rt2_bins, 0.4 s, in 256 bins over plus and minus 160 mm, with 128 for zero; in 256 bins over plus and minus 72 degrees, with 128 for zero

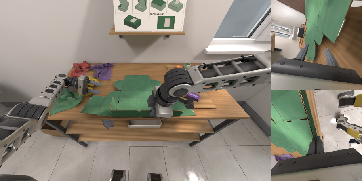R 341 -54 156, 13 18 -97, -99 -7 -14, 3. L 532 271 85, 11 -92 -39, -21 36 -91, 55. Base. Head 4 47. Camera 119 5 529, 68 5 -73, 7 -100 0

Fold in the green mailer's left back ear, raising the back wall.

0 128 128 128 128 128 128 255 129 116 117 128 131 128 127 128 128 128 128 128
